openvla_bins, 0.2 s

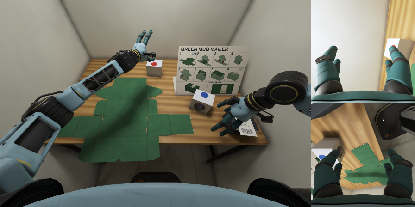R 271 62 471, -23 46 86, -46 72 -51, 107, tips 19 -62 131, 19 62 131, -19 62 131, -19 -62 132. L -37 -303 608, 40 -62 68, 7 75 65, 112, tips 19 66 131, 19 -66 131, -19 -66 131, -19 66 131. Base. Head 0 54. Camera 1385, 0 -58 -81

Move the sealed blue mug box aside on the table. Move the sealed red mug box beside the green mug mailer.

128 128 128 128 128 128 246 128 128 128 128 128 128 128 128 128 128 128 128 152 144 138 60 162 51 255 128 128 128 128 128 128 128 128 128 128 128 128 128 128 128 128 128
